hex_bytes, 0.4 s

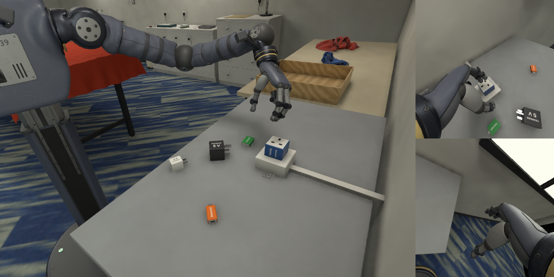R -321 180 248, 0 100 0, 53 0 -85, 96, tips 15 -12 123, 21 106 124, 4 106 125, -13 107 122, -28 104 102. L 139 295 575, -32 91 -25, -61 0 79, 62, tips 15 -9 124, 23 -86 125, 6 -85 125, -10 -40 66, -21 -39 60. Camera 449, -4 55 84, 100 6 0

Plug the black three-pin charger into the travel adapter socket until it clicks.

8008008008008008000008008008008008008008008008008008008008008008009BF9A38ED77B4D1A0B579800800800800800800800800800800800800800800800
